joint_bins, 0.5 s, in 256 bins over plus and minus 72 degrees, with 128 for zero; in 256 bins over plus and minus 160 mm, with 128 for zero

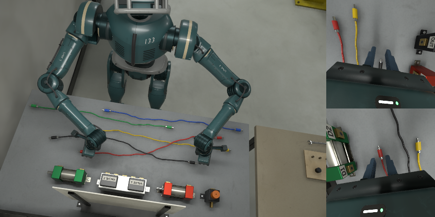R joints 71 20 -89 76 -118 98 145, 513 -156 61, 1 -37 -93, -100 -3 0, 28. L joints 51 61 -63 95 -127 92 114, 460 430 74, 4 35 -94, 99 -12 0, 27. Torso joints 478. Base. Camera 845 137 1343, -43 3 -90, -15 98 10

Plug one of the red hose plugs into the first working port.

122 129 124 122 123 118 122 64 128 128 128 128 128 128 128 64 128 128 128 128
